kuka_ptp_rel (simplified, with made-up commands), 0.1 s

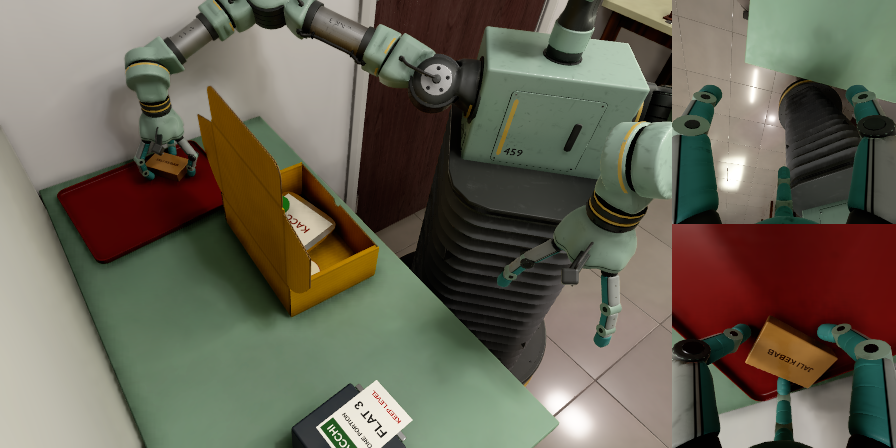R joints 41 114 -77 72 -82 78 -149, 133 -771 21, 0 0 -100, -15 -99 0, 84, tips 0 -50 147, 44 25 147, -44 25 147. L joints 114 12 -90 91 -105 116 -49, 453 -3 207, 0 0 -100, 0 -100 0, 142, tips 0 82 147, 71 -41 147, -71 -41 147. Torso joints 217. Base. Camera 927 -268 768, -68 -10 -73, -19 98 4

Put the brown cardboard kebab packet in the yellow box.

R: GRIP(81.6)
R: SET_thumb({thumb_x 0.0, thumb_y 4.6, thumb_z 0.0})
R: SET_index({index_x -3.6, index_y -2.1, index_z 0.0})
R: SET_middle({middle_x 3.7, middle_y -2.0, middle_z 0.0})
